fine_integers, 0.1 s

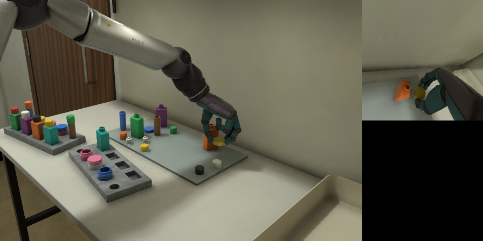R 700 -123 65, 1 -1 -100, 66 -75 2, 28, tips 15 24 124, 24 67 125, 6 67 125, -10 41 57, -22 41 52. Base. Camera 31 -572 430, 70 61 -37, 66 -75 1
70025,-12257,6473,29294,10996,154,2753,1504,2446,12425,2370,6697,12529,622,6702,12491,-987,4125,5712,-2177,4088,5193,0,0,0

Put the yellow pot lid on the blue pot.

64131,-9385,7731,29180,10817,191,1265,1644,4061,11997,2249,5862,12325,604,5851,12206,-996,4133,5690,-2169,4164,5119,-6,19,0
